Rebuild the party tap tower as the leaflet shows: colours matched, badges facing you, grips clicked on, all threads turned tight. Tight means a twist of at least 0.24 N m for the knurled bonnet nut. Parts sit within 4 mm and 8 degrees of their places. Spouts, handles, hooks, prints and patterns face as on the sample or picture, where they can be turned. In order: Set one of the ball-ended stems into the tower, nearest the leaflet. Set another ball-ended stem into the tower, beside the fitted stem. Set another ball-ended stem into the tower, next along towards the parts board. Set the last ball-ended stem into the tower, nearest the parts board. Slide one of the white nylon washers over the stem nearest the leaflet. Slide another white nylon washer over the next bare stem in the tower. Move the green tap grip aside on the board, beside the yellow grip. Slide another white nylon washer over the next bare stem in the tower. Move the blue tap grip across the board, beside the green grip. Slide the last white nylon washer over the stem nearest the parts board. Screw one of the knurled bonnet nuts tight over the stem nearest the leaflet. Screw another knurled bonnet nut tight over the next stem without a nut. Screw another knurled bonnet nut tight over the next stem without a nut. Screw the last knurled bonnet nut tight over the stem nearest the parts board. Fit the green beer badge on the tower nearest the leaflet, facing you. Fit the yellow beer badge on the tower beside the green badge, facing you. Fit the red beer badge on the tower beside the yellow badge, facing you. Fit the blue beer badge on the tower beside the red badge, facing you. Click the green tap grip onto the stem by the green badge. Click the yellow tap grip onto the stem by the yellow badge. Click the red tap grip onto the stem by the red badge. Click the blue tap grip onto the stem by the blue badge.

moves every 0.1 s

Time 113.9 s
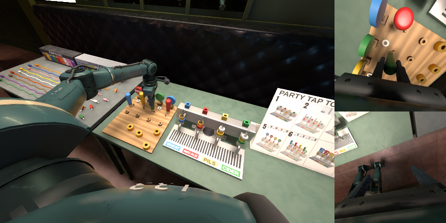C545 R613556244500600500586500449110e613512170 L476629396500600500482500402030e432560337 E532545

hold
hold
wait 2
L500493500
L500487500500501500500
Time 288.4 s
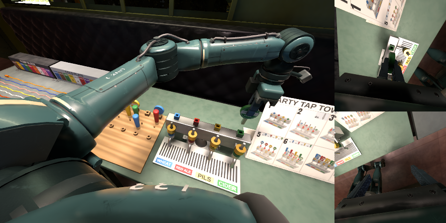C545 R613555244500600500586500449110e613511170 L569584333500600500471500404011e494538331 E532545

L509519495500508500500
L505518497500504500500
L502513499
L500506500
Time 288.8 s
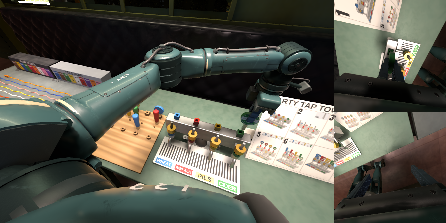C545 R613555244500600500586500449110e613511170 L571591332500600500466500406011e496542329 E532545

L499502500
hold
hold
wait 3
L500503500
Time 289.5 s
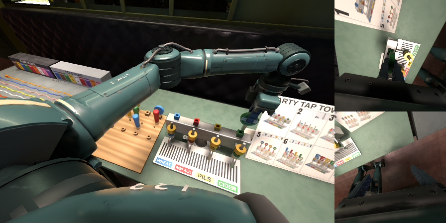C545 R613555244500600500586500449110e613511170 L571591332500600500466500406011e496542329 E532545

L500507499
L500510499e501502500
L500510500e501502500
L500509500e501503500
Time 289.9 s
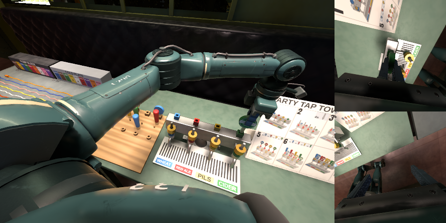C545 R613555244500600500586500449110e613511170 L571595332500600500466500406011e496543329 E532545

L500510500
L500508500
L500508500
L500507500
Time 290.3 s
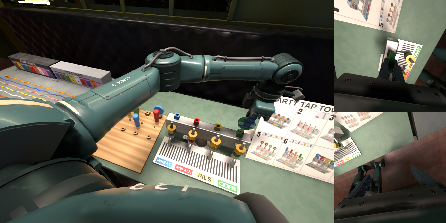C545 R613555244500600500586500449110e613511170 L571598332500600501466501406011e496544330 E532545

hold
hold
hold
L500506500
L500510500
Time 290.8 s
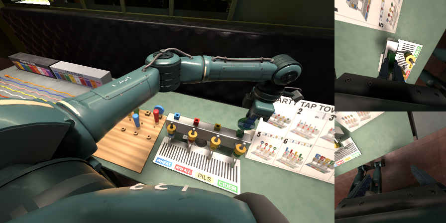C545 R613555244500600500586500449110e613511170 L571598332500600501466501406011e496545330 E532545

L500513500
L500515500
L500513500
L500513500
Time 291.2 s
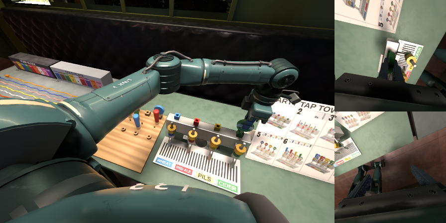C545 R613555244500600500586500449110e613511170 L571600332500600501466501406011e496546330 E532545

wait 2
L500509500
L500505500
L500502500
L500500500500500500515
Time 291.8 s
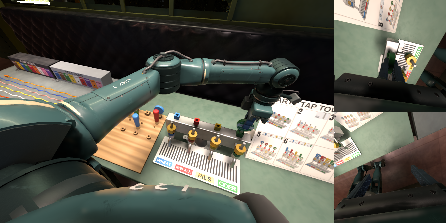C545 R613555244500600500586500449110e613511170 L571600332500600501466500406011e496546329 E532545

hold
hold
hold
hold
hold
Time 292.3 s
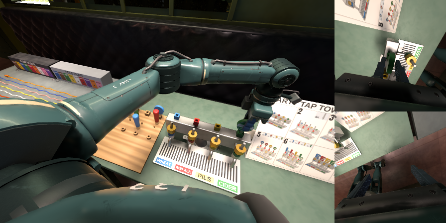C545 R613555244500600500586500449110e613511170 L571600332500600501466501406026e496546329 E532545

L500493500
L500484500
L499469501
L495461503e497478502
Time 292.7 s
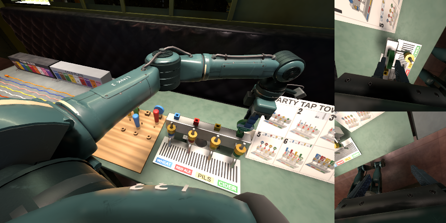C545 R613555244500600500586500449110e613511170 L571594332500600501466501406026e496543330 E532545

L481465511e482480511
L466477519e466488519
L454494525e456499522
L451506527e451506521
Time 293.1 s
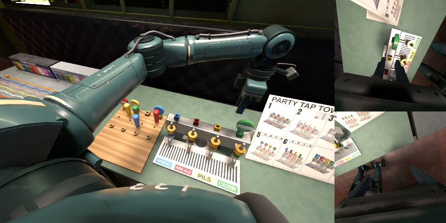C545 R613556244500600500586500449110e613512170 L561583337500600501466501406026e483538336 E532545

L450514526e452510517
L451513526e452507514
L450515527e451507510
L450513527500499500500
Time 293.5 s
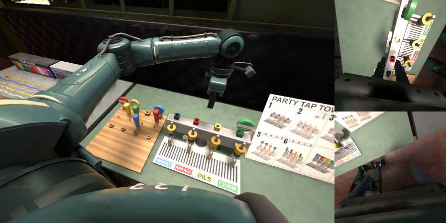C545 R613555244500600500586500449110e613511170 L537589350500600501466501406026e462541342 E532545

L449514527
L450513527
L450514527
L450513527
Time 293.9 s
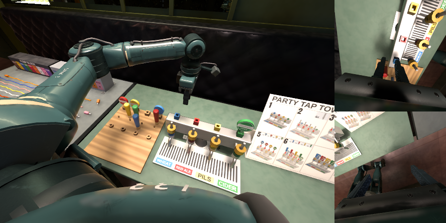C545 R613555244500600500586500449110e613511170 L515594361501600500467500406026e442544342 E532545

L450513527
L450513527e463500491
L450514527
L450513527500499501500
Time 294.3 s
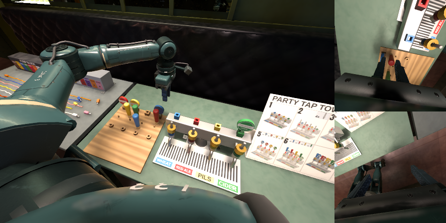C545 R613555244500600500586500449110e613511170 L494600372501600500467500406026e427545338 E532545

L450513526
L450513526
L450513527
L450514527
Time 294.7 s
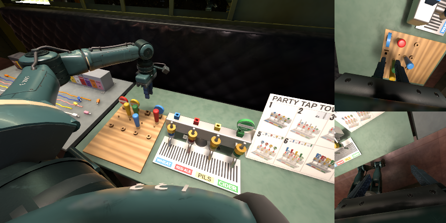C545 R613555244500600500586500449110e613511170 L473605383500600500467500405026e416546333 E532545

L453515525e487499493
L457516522
L467518518
L478521512
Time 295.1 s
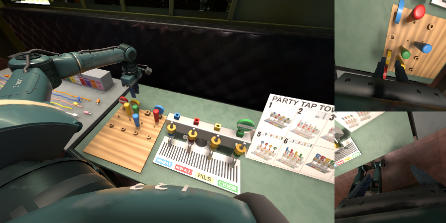C545 R613555244500600500586500449110e613511170 L455613392501600500468500405026e413547331 E532545

L489518506
L496512502500499500500
L499506500
L500502500
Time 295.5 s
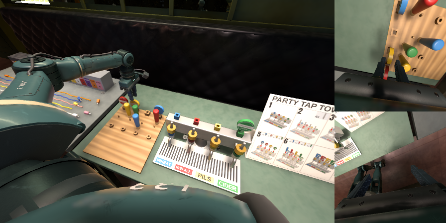C545 R613555244500600500586500449110e613511170 L452618394501600500468500405026e413549331 E532545

hold
hold
hold
L500506500
L500514500
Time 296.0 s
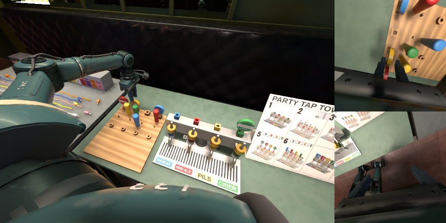C545 R613555244500600500586500449110e613511170 L452620394501600500468500405026e413550331 E532545

L500522500
L500524500
L500520500
L500513500
